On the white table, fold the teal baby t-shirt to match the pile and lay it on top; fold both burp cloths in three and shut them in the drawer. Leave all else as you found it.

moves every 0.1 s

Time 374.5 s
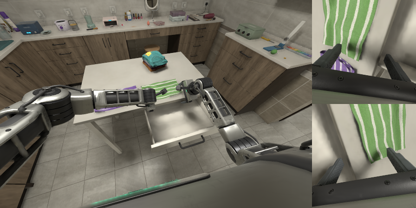C552 R540626369475582551477444580100e574594273 L489626354494582557522556420099e432555292 E488552

R498509505 L499509505501500500500
R499509503 L499508503501500500500
R500509502 L500509502
R500508500e496503498 L500508501
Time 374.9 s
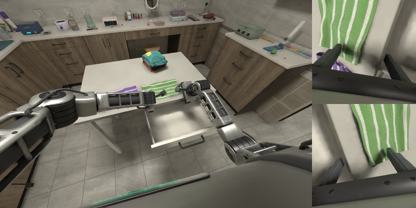C552 R539630371474582552478443579100e573594273 L489630356495582558522557421099e434557291 E488552

R500508500 L500507500
R500506500 L500506500
R500504500 L500504500
L500503500
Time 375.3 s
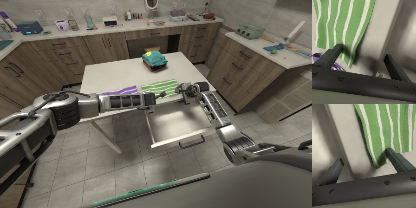C552 R539632371474581552478443579100e572595273 L489632356494581558522558421099e435558291 E488552

R500502500500500500497 L500503500500500500497
R500502500501500500500 L500502500501500500500
R501502500502499501496 L501502499502501500496
R501501499503499502500 L502502499503501499500
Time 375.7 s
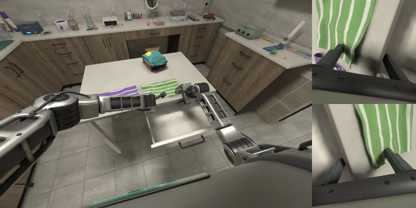C552 R539632371473580554478440577094e572595272 L489632356494579561522560423093e435558291 E488552

R502501499503499503496 L503502499503501499497
R504501499503499503500 L504501498503501500500
R505501499503499502496 L505501498504502500496
R505500498503498502500 L506501498504502499500
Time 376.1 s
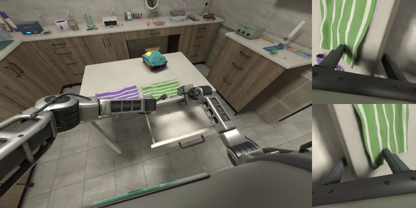C552 R540632370469575558479435573087e574596269 L490632356496575566520565427087e435560290 E488552

R506501497503498502497 L506501497504501500496e503499501
R508501497503499502500 L507500497504501500500e505496502
R508501497503499503496 L509501497504502500496e506497502
R508500497503499503500 L509501496504502500500e506498502
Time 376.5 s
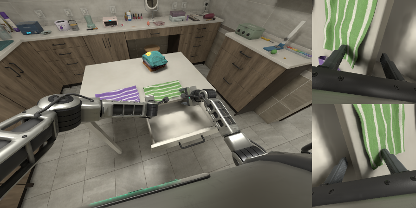C552 R543632369465571561480430569080e578596265 L493632355497570571519570431080e436559291 E488552

R510501496503499502496 L510501495504501499496e506499501
R511501496504499502500 L511500495503501499500e508498501
R512501495504499503497 L512501495503501500497e510498501
R513501495503499503500 L512501495504501500500e512496503
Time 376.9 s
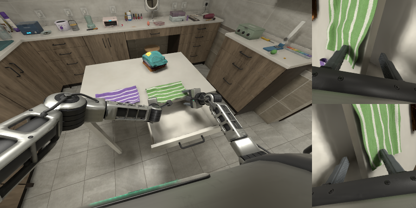C552 R548632367461565565481425564074e582595260 L498632353499566575518574436073e440559291 E488552

R513501495503499502496 L513501494504502500496e515493504
R514501494503499502500 L513501494504502500500e517492504
R515501493503498502496 L514502494504501500496e520492503
R516501493503498502500 L516501493504501500500e521493502
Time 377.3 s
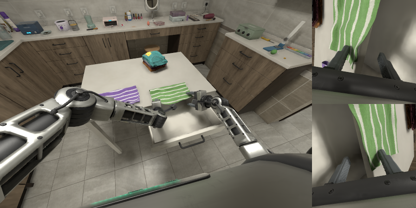C552 R554631364457560568483421559067e587594256 L503631350500560580517579441067e447555293 E488552

R517502493503499503500 L517502492503501500500e519496500
R512502495502500502500 L512502494502501500500e513498499
hold
hold
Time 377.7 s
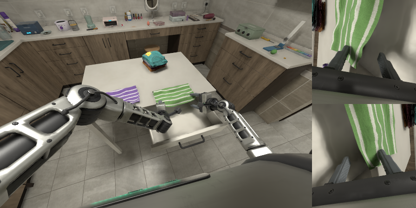C552 R559631362455557569484419556067e590593253 L508631348501556583516582445066e453554293 E488552

hold
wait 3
R500499501499500500489 L500499501499500500489
R499497502499500500479 L499497502498500500478
R499499502 L499499502
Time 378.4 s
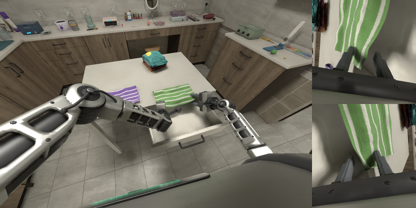C552 R559630363455556570484418556047e590592253 L508630349501556583516582445046e453553293 E488552

R499501502498499500488 L500501501497500499489
R499499502 L499499501
R499501500497500499488 L500501500497500499488
R499499500 L500499500
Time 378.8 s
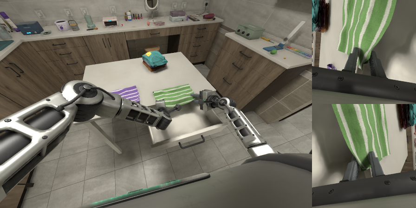C552 R558627364455556570484418555025e591592254 L508628350501556583516582445026e452551294 E488552

R499501499497500500492 L500501499497500499490
R499499500 L500499499
R500499499498500499493 L500499498497500500494
R500497499498500499500 L500497498
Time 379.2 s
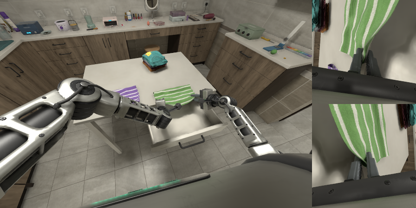C552 R558626364456558569484420557013e591592254 L508626349502558582516580443012e451550294 E488552

R500496499498500500495 L500497499498500499496
R500495499 L500496499
R500495499499500500497e499501500 L500497499498500500497
R500496500 L500497500
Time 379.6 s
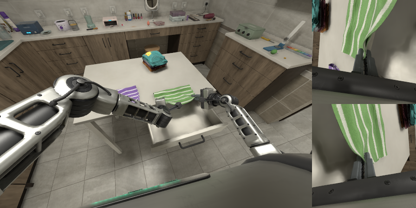C552 R558624363456559568484421559005e592591254 L508624349502559581517580442004e450548295 E488552

R499498501 L500499500
R500498501 L500498501
hold
R500499500 L500499500500500500490
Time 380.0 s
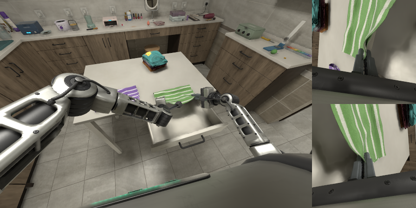C552 R558623363456559567484421559004e591591255 L508623349502560580517579441004e450547295 E488552

hold
hold
hold
R502497496499500499500 L501497496
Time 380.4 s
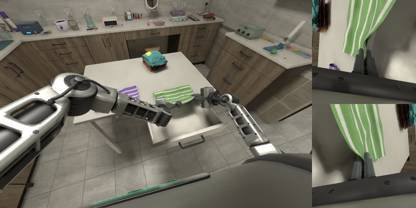C552 R558623363456560567484421559004e591591254 L508623348502560580517579441004e450547295 E488552

R503493491 L502493491499500499500
R504492489499500500500 L502492488498500499500
R504493488499499500500 L502493488
R504493489499499499500 L503493489499500500500
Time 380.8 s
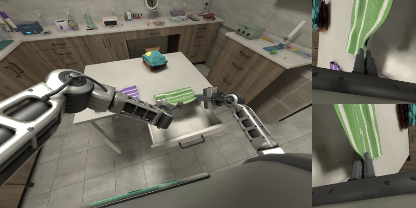C552 R560619358456561566483422561004e594590251 L509620343503561579517577439004e448545296 E488552

R504493488498500499500 L503493488498500500500
R504493487498500500500 L503494487
R504494486498500500500 L504494486498499499500
R504494485498500499500 L505494484498499499500
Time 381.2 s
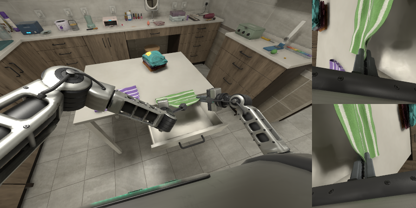C552 R562616352456563564482424563004e598588247 L511616337503564577518575437004e448543296 E488552

R505494484498500499500e503497487 L504494484498500500500
R504495483498500500500 L504494484498500500500
R504495484498500500500 L504495484497500499500
R504496486497500499500 L504496485
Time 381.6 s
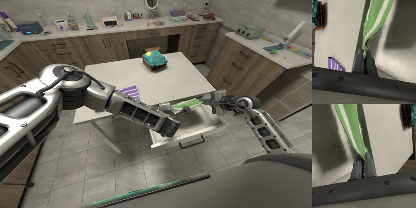C552 R564614345457566562481427565004e599586241 L512614330504566575519573434004e448542296 E488552

R503496488 L503496488498500500500e502494501
R503497491498500499500 L503498491497500499500
R502499495498500499500 L502499495
R500500501498500500500 L500501500498500500500
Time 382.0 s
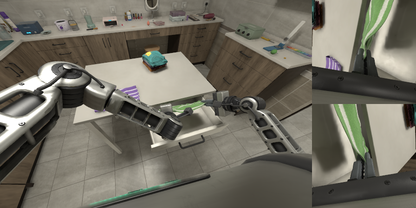C552 R565613341458568560481429568004e601585238 L513613327504568573519571432004e449541296 E488552

R498502506498500500500 L498502506498500500500
R497504512 L496503513
R496505517499500499500 L495505517499500499500
R495506520499500499500 L495507519498500499500
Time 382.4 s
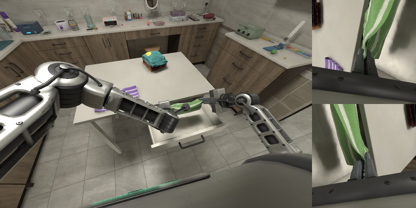C552 R563615347458570558480431569004e601585244 L512615333505570571520569431004e447541297 E488552

R494508521498500500500 L494508521
R494508520 L494508520499500500500
R495508518499500499500 L495509517498500500500
R497509513499500499500 L496509513
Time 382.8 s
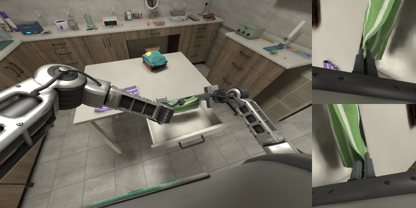C552 R561618355458571557480432571004e598587254 L510618340505571570520568429004e446542296 E488552

R498509508 L497509509499500499500
R499510503499500500500 L499510504499500499500
R500511500498500500500e495504501 L500511499
R501513498498500499500 L501512497498500500500
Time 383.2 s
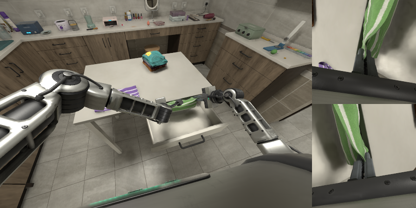C552 R560623357459573555480434572004e596588256 L509624342505573569521566428004e446545296 E488552

R501513497 L501513497
R501513496499500500500 L501513497498500499500
R501513496498500500500 L501513496
R501513495498500499500 L501513495498500499500
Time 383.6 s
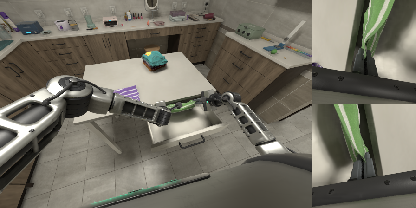C552 R561629356459574553479435573004e596588255 L510629341506574567521565427004e446548295 E488552

R502513494497501499500 L502513493497500499500
R503512492497500499500 L502512492497500499500
R503512490497500499500 L502512490497500500500
R503512489497500499500 L502512490497500500500
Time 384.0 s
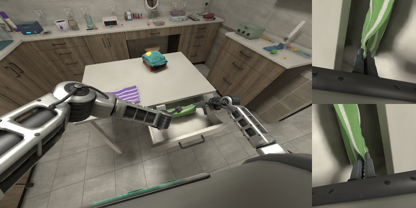C552 R562635351461577550478439577004e596589253 L511635337507577563522561424004e447552294 E488552

R503511490497500499500 L503511490497500499500
R503510491497500499500 L503510490497500499500
R503509491 L502509491497500499500e503502499
R502509491498500499500 L502508492
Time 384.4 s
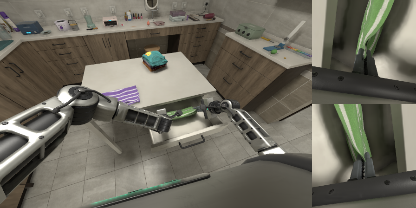C552 R563639347461579547478442579004e596588251 L512639333508579560523557421004e448554293 E488552

R502508492498500499500e497502495 L503508492498500499500
R502508492497500500500 L502508491497500499500
R503507492497500500500 L502507492
R503506492498500499500 L502507492498500500500
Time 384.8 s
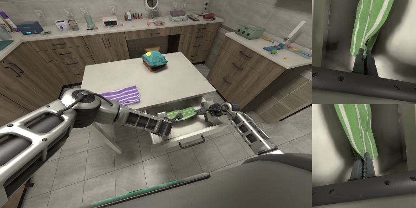C552 R564643344462581544477446581004e596589249 L513643329509581558523555420004e449556292 E488552

R502506493498500499500 L502506492497500500500
R501503496
L500501499
R500500500
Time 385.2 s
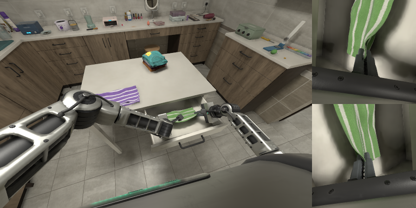C552 R564644342462582543477447582004e596589248 L513644328509582556523553418004e449557291 E488552

hold
hold
hold
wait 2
R501500498498500499500 L501500498498500499500
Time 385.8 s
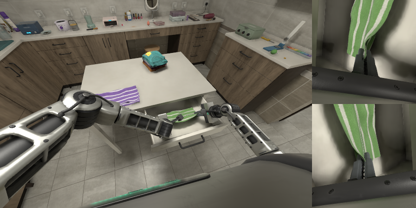C552 R564644342462582543477447582004e596589248 L513644328509582556523553418004e449557291 E488552

R502500495496500498500 L501499495495500498500
R502499495495500498500 L501499494494500498500
R501499495494500499500 L502500494494500498500
R501499495494500499500 L502500495495500499500
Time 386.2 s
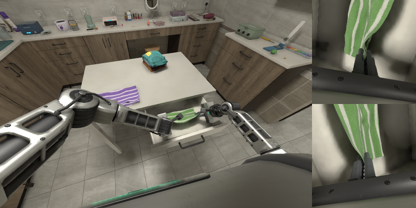C552 R565644340465586536476455586004e598588250 L514644325511587549525545414004e448556292 E488552

R502499495494500498500 L502499495495500499500
R502499495495500498500 L502499495494500498500
R501500494495500499500 L501500495494500498500
R501500494494500499500 L501500495494500498500
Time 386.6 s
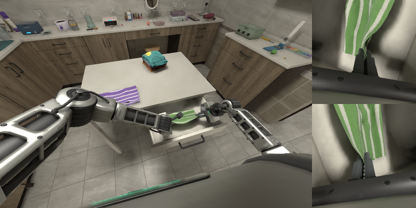C552 R566644338466590529475462589004e599587251 L514644323513590542525538411004e447556292 E488552

R502499495494500498500 L501499494494500498500
R502499495495500498500 L501499494495500499500
R501499495495500499500 L502499495495500499500
R501500497
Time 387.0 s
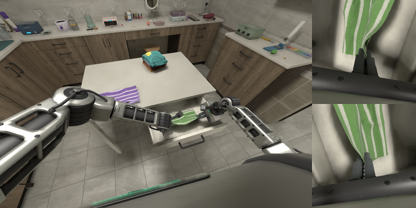C552 R566643335469592522474470592004e600586253 L515643321515593535526530408004e446555293 E488552

L500500499
hold
hold
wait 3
L499501500
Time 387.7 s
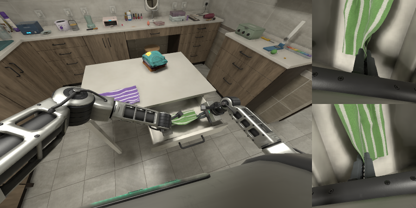C552 R566643335468593521474470592004e600586254 L515643320515593534526530408004e446555293 E488552

hold
hold
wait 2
R501500497500500499505 L501500497500500500510
R501500495500500500511 L501500495500500500511
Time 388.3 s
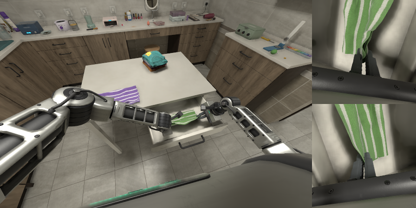C552 R567643335469593521474470592008e600585253 L515644320515593534526530408014e445555292 E488552

R501499495 L502499495
R501499496500500500507 L502499496500500500507
R502499496 L502499496
R502499496e499501496 L501499496
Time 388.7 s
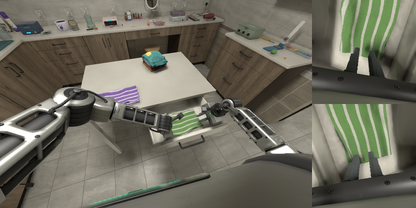C552 R567643333469593521474470592022e601585251 L516643318515593534526530408022e446555292 E488552

R501498497 L501498497
R500498497 L501498497
R501496497 L501496497
R501493495500500500503 L501493495500500500503
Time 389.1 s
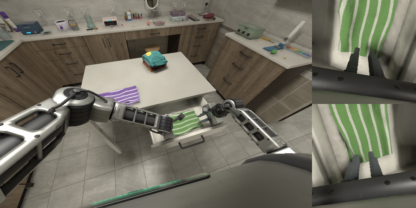C552 R567642331469593521474470592022e601585250 L516643317515593534526530408022e445555293 E488552

R501490493 L501490494
R502488492 L502487492
R503486493 L502485492
R502484494 L502485493e499489504
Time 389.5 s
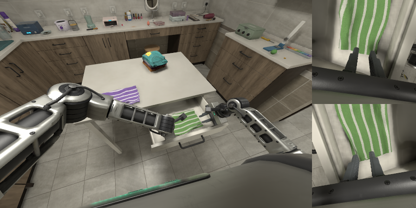C552 R568637328469593521474470592025e604582247 L517637314515593534526530408025e444552294 E488552

R501484494 L501485495
R501485496500500500506 L501485497500500500506
R500486500501500500500 L500485500501500500500
R499486502502500501506 L500486502503500501505
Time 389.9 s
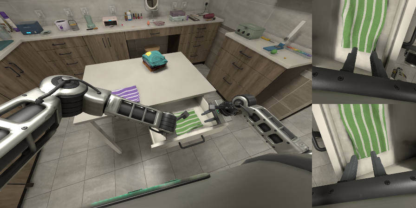C552 R569629327469592522474470592031e607580245 L517629312515592535526530408031e444547295 E488552

R499485504503500501500 L499486504503500501500
R499486506504500501505e499500500 L499485506503500501505
R498486508504500501500e498502502 L498485509504500501500
R497486509504500501500 L498487509504500501500
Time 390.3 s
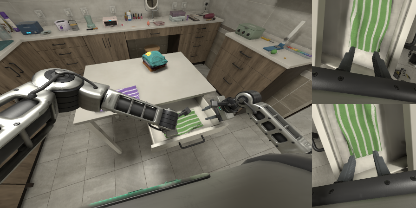C552 R568623329467591527475464590040e607580245 L517623314514591540526536410040e443543296 E488552

R498491506 L498492506
hold
hold
hold
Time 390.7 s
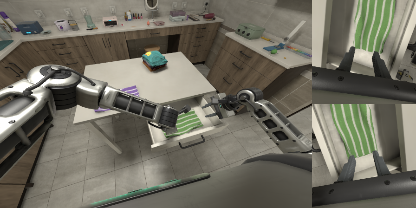C552 R568621331467590529475462589040e607580246 L516621316514590542526537411040e443542296 E488552

R488497503499500499505 L488496502499500501505
R475493505499500498510 L476493505498499501510
R471491506499501498500 L470492506498499501500
R471492505499501498505 L471492505498500501505
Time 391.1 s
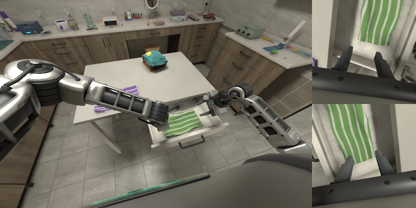C552 R558618333470591527475464590056e605581252 L506618318512591540526536410056e435539296 E488552

R471493506499501498500e485509522 L472493505497499502500
R471493506498500498505e483510522 L471494505497499502504
R471493505498500498500e482508522 L471494505497500501500
R471494505499501498505e482508521 L471494505498499501506
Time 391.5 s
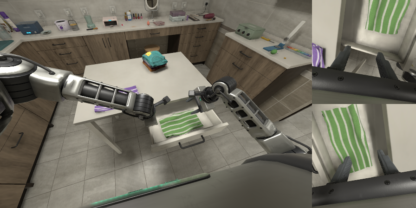C552 R545615335473593525474468591066e598585262 L493615320510593536526532409066e424534295 E488552

R471495505499501498500e480508521 L471495505498499501500
R471496505499500498505 L471496505497499502505
R471496505499500498500e489504511 L471497505e481489493
R471497504499501498505e478504520 L471498504498500501505
